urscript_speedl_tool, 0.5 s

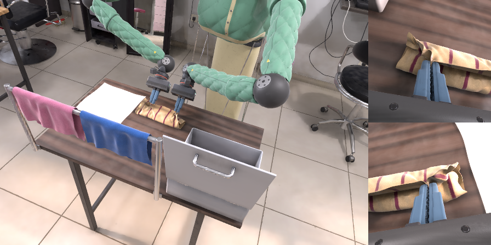R -75 844 1003, -27 62 -74, -94 1 34, 2. L 47 844 955, -28 62 -73, -93 0 35, 2. Camera 1653, 7 69 72, 100 -10 0

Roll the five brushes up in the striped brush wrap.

speedl(in_tool([0.001, -0.001, 0.000, 0.00, 0.00, -0.01]), a=5) # right
rq_move(218) # right
speedl(in_tool([0.000, 0.000, 0.000, 0.00, 0.01, 0.00]), a=5) # left
rq_move(218) # left
